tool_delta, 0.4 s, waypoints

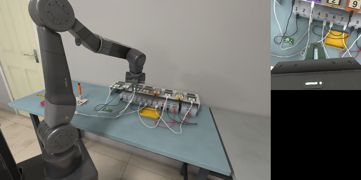R 13 319 745, 0 92 38, 100 1 -2, 10. Base. Camera 505, 2 40 92, 100 -5 0

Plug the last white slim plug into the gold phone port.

R556554581487500528490 B500500500
